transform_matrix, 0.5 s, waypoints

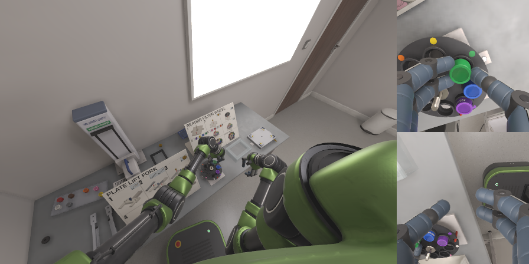R 339 -412 916, 8 9 -99, -100 -4 -9, 30, tips 0 -24 146, 12 23 146, -12 23 146. L 466 -269 867, 0 2 -100, -27 -96 -2, 16, tips 0 16 146, 12 -18 146, -12 -16 146. Base. Camera 106 -27 1678, 61 -21 -77, -32 -95 0
right matrix: 0.047 -0.995 0.082 0.339 -0.995 -0.039 0.093 -0.412 -0.089 -0.086 -0.992 0.916; gripper: 0.030; thumb: 0.000 -0.024 0.146; index: 0.012 0.023 0.146; middle: -0.012 0.023 0.146
left matrix: 0.964 -0.267 0.005 0.466 -0.267 -0.963 0.018 -0.269 0.000 -0.019 -1.000 0.867; gripper: 0.016; thumb: 0.000 0.016 0.146; index: 0.012 -0.018 0.146; middle: -0.012 -0.016 0.146
base: 0.000 0.000 0.000

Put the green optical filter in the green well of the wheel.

right matrix: 0.047 -0.995 0.082 0.339 -0.995 -0.039 0.092 -0.412 -0.088 -0.086 -0.992 0.916; middle: -0.012 0.022 0.146
left matrix: 0.964 -0.267 0.005 0.466 -0.267 -0.963 0.019 -0.269 0.000 -0.020 -1.000 0.857; gripper: 0.002; thumb: 0.000 0.008 0.142; index: 0.012 -0.011 0.144; middle: -0.012 -0.009 0.144
